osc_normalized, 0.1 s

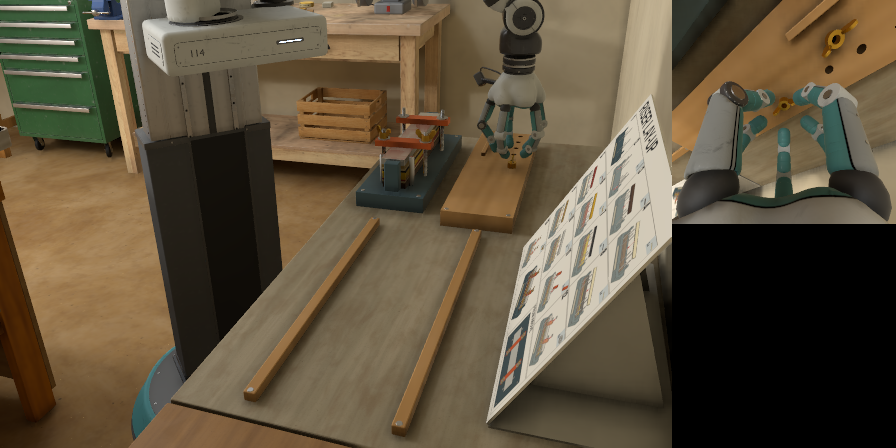R 408 494 43, 0 0 -100, 71 70 0, 45, tips 0 -31 146, 29 -10 146, 18 25 147, -18 24 146, -29 -10 146. Camera 1382 -328 491, -82 37 -44, 43 90 -5

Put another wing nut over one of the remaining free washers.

[-0.004, -0.003, -0.027, 0.000, 0.000, 0.000, 0.52, 0.000, -0.017, 0.012, 0.029, -0.010, 0.018, 0.019, 0.029, 0.018, -0.019, 0.029, 0.018, -0.029, -0.010, 0.018]
